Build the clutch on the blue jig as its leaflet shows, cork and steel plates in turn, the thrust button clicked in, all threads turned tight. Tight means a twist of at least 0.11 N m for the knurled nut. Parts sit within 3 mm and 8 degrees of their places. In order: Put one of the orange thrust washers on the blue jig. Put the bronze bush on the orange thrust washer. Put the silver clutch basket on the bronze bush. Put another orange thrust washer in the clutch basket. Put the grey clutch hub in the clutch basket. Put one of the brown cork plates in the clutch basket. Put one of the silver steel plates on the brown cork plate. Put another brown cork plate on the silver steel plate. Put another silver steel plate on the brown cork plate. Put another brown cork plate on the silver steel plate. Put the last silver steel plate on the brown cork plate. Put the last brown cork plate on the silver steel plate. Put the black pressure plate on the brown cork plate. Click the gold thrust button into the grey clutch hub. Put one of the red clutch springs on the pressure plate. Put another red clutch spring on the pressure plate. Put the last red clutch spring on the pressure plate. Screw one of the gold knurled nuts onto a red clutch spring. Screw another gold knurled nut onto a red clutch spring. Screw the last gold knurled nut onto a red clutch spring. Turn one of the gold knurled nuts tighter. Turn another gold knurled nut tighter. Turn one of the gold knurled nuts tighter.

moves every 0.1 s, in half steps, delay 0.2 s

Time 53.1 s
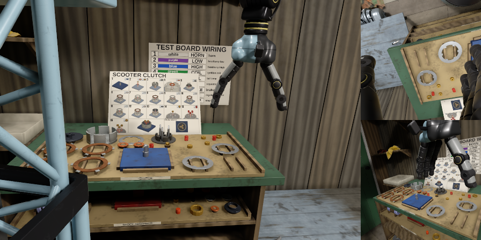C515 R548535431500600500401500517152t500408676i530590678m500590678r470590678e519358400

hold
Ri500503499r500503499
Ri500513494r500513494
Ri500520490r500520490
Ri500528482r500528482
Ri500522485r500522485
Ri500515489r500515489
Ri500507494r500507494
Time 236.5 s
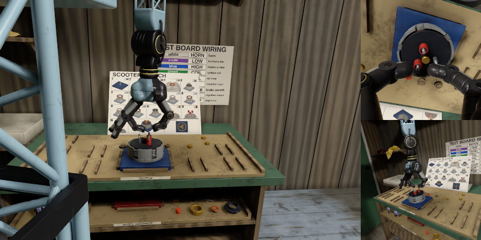C515 R477568462500600500404500474024t500474658i530614665m500522660r470614666e475384454

R498524583500588500500i500507495r500507494e439536533
R497530575502582499500r500505496e435542534
R498532564502574499500e440546530
R499532540502548499500i500501499
R500526519500520500500r500502498
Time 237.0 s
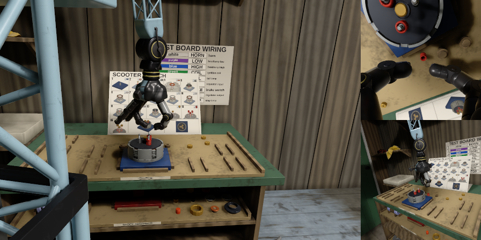C515 R476574483500600500412500548026t500474658i530624658m500523660r470622659e462390461

R501518504500504500500
R501510502502502499500
R500506500
hold
hold
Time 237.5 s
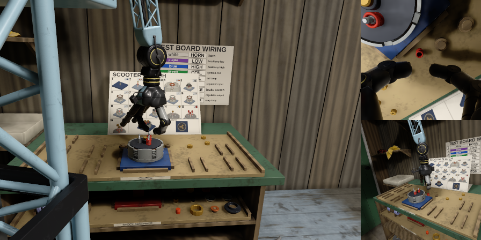C515 R476579487500600500422500562026t500474658i530623658m500523660r470625657e456398464

hold
R500514500
R500530500
R502546499
R502548499
R499542498
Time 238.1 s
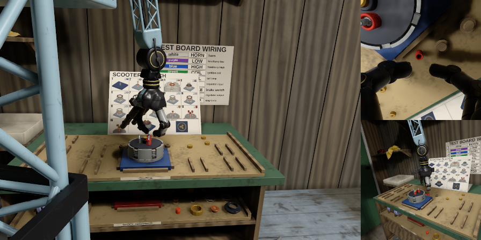C515 R476582487500600500422500562026t500474658i530623658m500523660r470625657e458400465

R499530498
R501516502
hold
hold
hold
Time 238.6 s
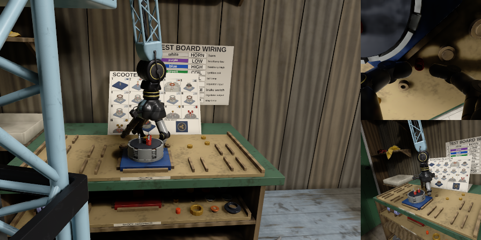C515 R477591487500600500422500562026t500474658i530623658m500523660r470625657e461409467

Rt500504500m500496500
Rt500505500m500495500
Rt500505500m500495500
Rt500504500m500495500
Rt500503500m500495500
Rt500503500m500495500
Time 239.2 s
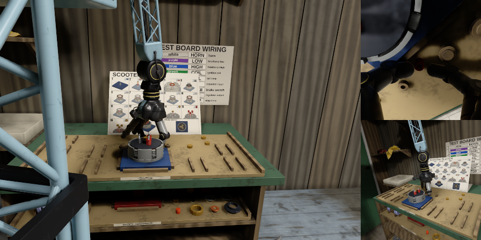C515 R477591487500600500422500562018t500478658i530623658m500519660r470625657e461409467

Rt500504500m500495500
Rt500501500m500495500
Rt500500499i500501499m500498499r500499501
Rt500502498i500498502m500495497r500494505
R500494500i500494505r500493506
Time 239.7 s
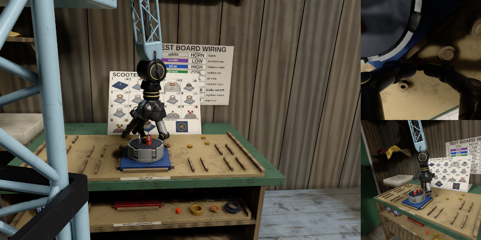C515 R477591487500600500422500562010t500481659i530623658m500514661r470625657e461408467

R500482500t500504498i500492506m500495497r500493506
R499462498i500493506m500495498r500492506
R498444492i500496503r500492506
R495430478498514501500i500499500r500492506
R490422457499540503500i500499501r500492505e479420475
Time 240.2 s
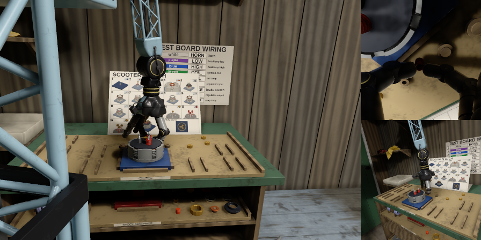C515 R476586487501600501421500562009t500481658i530612667m500513660r470615665e460405466

R485424435499562503500i500497502r500494504e496422470
R481436418500572500500i500495503
R481454411498570501500i500497502r500496502
R481466418498562501500i500498501r500497501
R485480435498546501500i500497501r500498501
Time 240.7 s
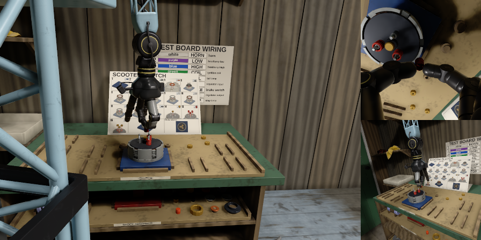C515 R473568472500600501455499589009t500481658i530608670m500513660r470606671e461386459

R490492457498530501500i500498501r500497502
R494500475499516503500i500497502r500497502
R496502487i500496502r500497501
R498502492500502500500
R499500498500502500500i500498501
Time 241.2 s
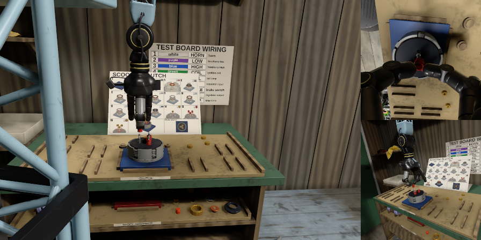C515 R470565460500600500485500599009t500481658i530605672m500513660r470601674e477380451

Ri500498501
R500500500
hold
hold
hold
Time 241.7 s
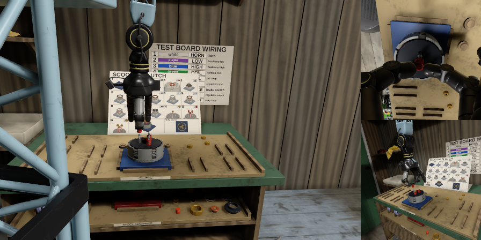C515 R469565459500600500486500599009t500481658i530601674m500513660r470600673e479380451

R501502502
R501506502
R501508502
R501510502
R501512502
R498512501
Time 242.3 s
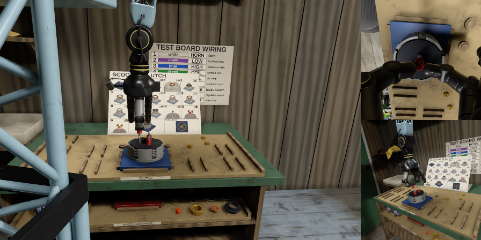C515 R469566459500600500486500599009t500481658i530600674m500513660r470600673e479381451

R498512501e521514499
R499510498e522514497
R501510497e518514498
R502510499e513512500
R498512501e513514502
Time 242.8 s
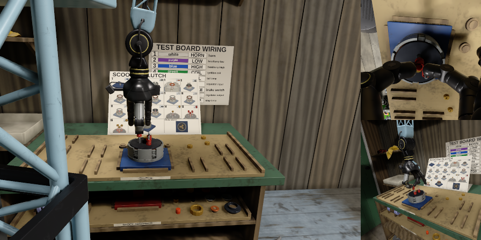C515 R469569460500600500486500599009t500481658i530600674m500513660r470600673e483385451

R498512501e511514503
R500512500e511514503
R500510500e511512501
R500510500e511512501
R500510500e511512501
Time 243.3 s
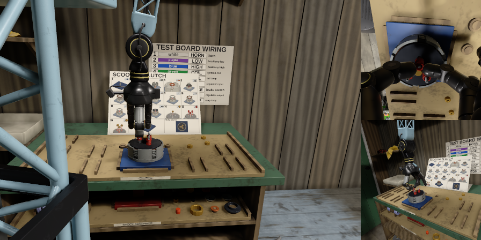C515 R469572460500600500486500599009t500481658i530600674m500513660r470600673e485388452

R502510499e509510501
hold
hold
hold
hold
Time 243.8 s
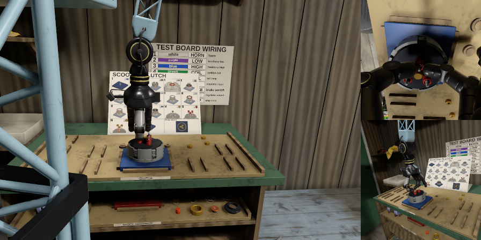C515 R469574460500600500486500599009t500481658i530600674m500513660r470600673e487391452

R500498500t500502499m500497498
Rt500501500m500499500
R500496500t500499500m500501500
R500494500
R501484502t500498500m500502500
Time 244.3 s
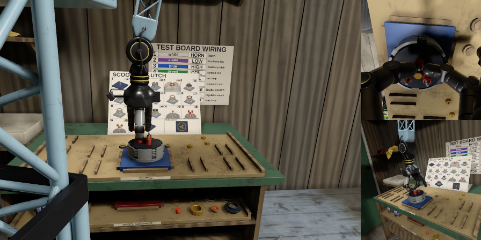C515 R469574460500600500486500599009t500481658i530600674m500513660r470600673e487390452

R506474504t500496500i500509495m500506500r500509495
R523472518t500493500i500516490m500509500r500516490
R540478533500498500500t500491500i500516490m500510500r500519488
R560492548t500494500i500515489r500515489
R569504557500496500500t500498500i500510492r500509493
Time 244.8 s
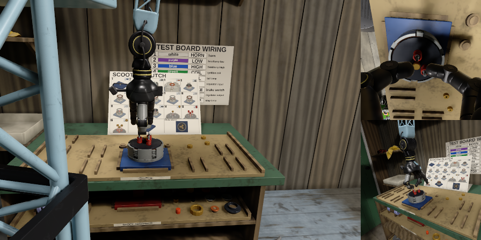C515 R471570461500600500486500599018t500477658i530607670m500518660r470607669e482385452

R577516561i500507494r500505496
R579522562499496498500r500503497
R581524562499496498500i500502498e466554530
R579524562r500501499e483556526
R578524559502498499500i500501499e499556521
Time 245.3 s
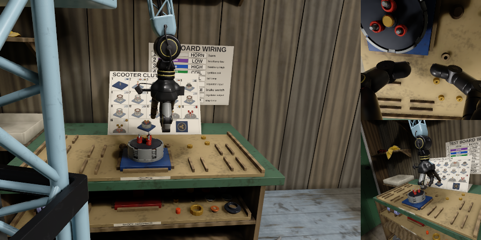C515 R491572476499600500483500599029t500472658i530623658m500525661r470624658e465390460

R574526558502496499500e508556518
R565526550e513550513
R552524542e516546510
R536522526501498497500e515534506
R522518516e512526504
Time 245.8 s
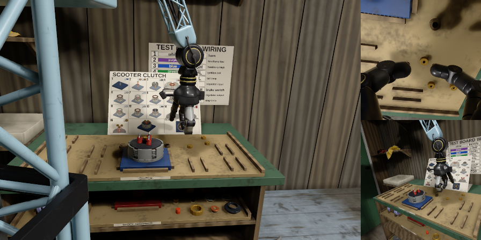C515 R510578490499600500480500598029t500472658i530624657m500525661r470625657e463404465

R511512507
R503506503
hold
hold
hold
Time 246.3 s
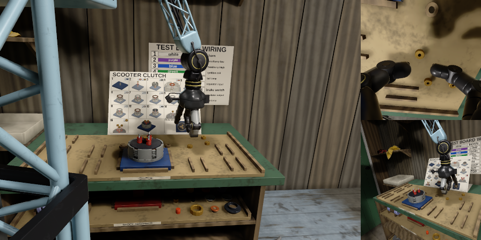C515 R514582493500600500479500598029t500472658i530624657m500525661r470625657e465410467

R500514500
R502530499
R501546497
R500548500501500502500
R498542501
R500530500
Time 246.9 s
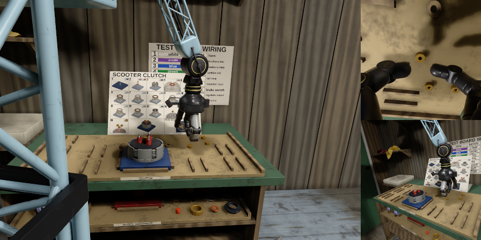C515 R514587493500600500480500598029t500472658i530624657m500525661r470625657e467415467

R500516500
hold
hold
hold
Rt500504500m500496500
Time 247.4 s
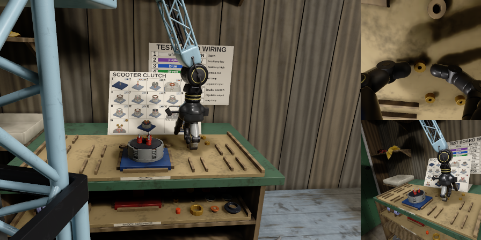C515 R514594493500600500479500598029t500472658i530624657m500525661r470625657e469421468

Rt500505500m500494500
hold
Rt500504500m500494500
Rt500503500m500494500
Rt500503500m500494500
Rt500504499m500494499
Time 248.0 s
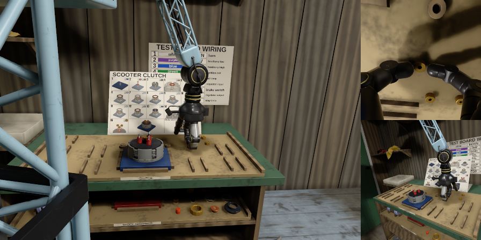C515 R514594493500600500480500598019t500477658i530624657m500519661r470625657e469420467

Rt500499499m500499499
Rt500501498i500499501m500496497r500498502
Rt500502498i500493506m500495497r500493506
R500492500
R500480500t500503499i500492506r500492506e485484501
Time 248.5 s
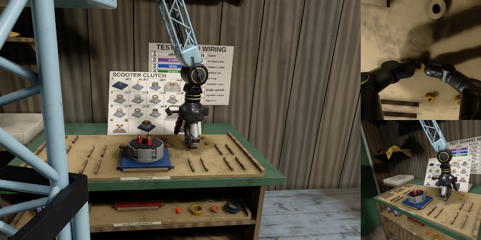C515 R514594493500600500479500598013t500478658i530624657m500515660r470625657e469420467

R500460500i500492506m500495498r500492506e483470499
R497444497t500504498i500492506m500494498r500492506
R494430496500492500500t500505498i500492505m500493497r500492505
R487426487500476500500i500492505r500492505
R482432483499452498500i500492505r500492505
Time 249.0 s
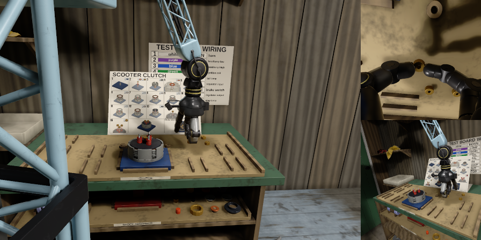C515 R514586493500600501479499598012t500479658i530613666m500514660r470613666e467414467

R479446482497428499500i500492505r500492505
R474462479498412501500i500492505r500492504e518448477
R472468478498408501500
R469472475500408500500r500496502
R466476473500408500500i500499500r500496502
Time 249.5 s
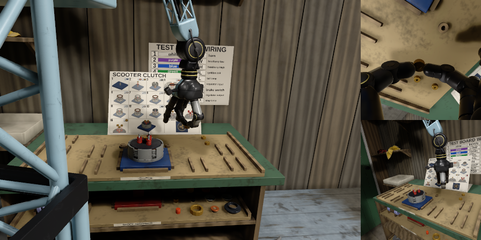C515 R509571489500600500437500578012t500479658i530601674m500514660r470601674e469397461

R465484469498408501500
R465488469498408501500
R463490470500408500500i500498501
R462490468500408500500
R462492466500410500500
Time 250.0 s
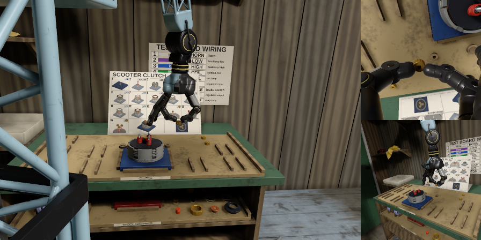C515 R501566483500600500401500514012t500479658i530598675m500514660r470595676e476386455

R462492468500410500500e503482491
R460494469500410500500
R460494469500408500500
R463496470500412500500
R467496471500418500500
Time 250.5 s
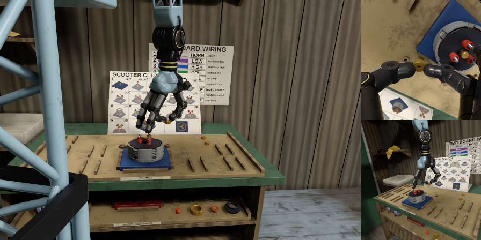C515 R490564474500600500428500431012t500479658i530596676m500514660r470595676e479381451

R468498473498422501500
R466502473498422501500
R466504473500424500500
R474510479500442500500
R482514485500464500500
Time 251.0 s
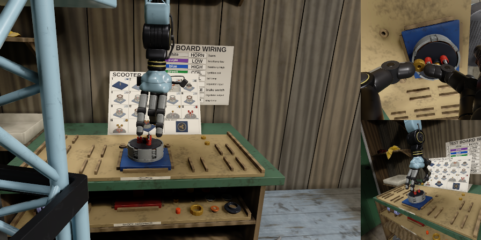C515 R481563467500600500494500400012t500479658i530596676m500514660r470595676e478379451

R491516492500484500500
R495510497500492500500
R497504499500496500500
hold
hold
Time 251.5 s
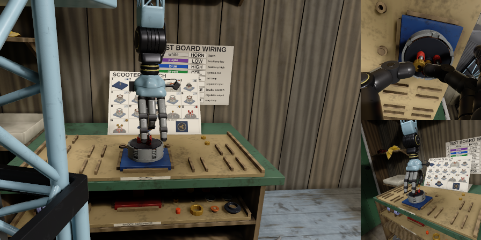C515 R477566464500600500526500403012t500479658i530596676m500514660r470595676e473382453

R502500499500500500500
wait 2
R499502498
R499504498
R501508496
R501510497
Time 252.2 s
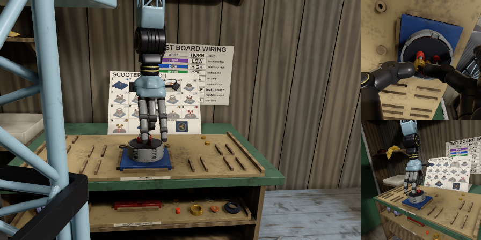C515 R477567464500600500527500404012t500479658i530596676m500514660r470595676e473382454

R502510499
R500510500
R500510500
R500510500
R498508501e489508506
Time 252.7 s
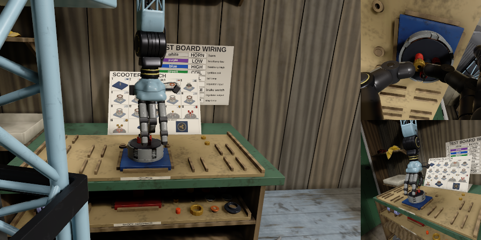C515 R477570463500600500527500404012t500479658i530596676m500514660r470595676e473384455

Re489504504
R500500500
hold
hold
hold
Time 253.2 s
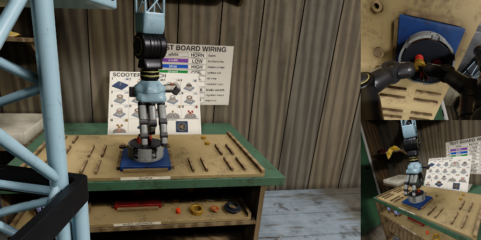C515 R477571463500600500527500404012t500479658i530596676m500514660r470595676e472386456

hold
hold
R497500499500520500500
R497500499500542500500t500506497i500499500m500492496
R497500499500562500500
R497502499500574500500
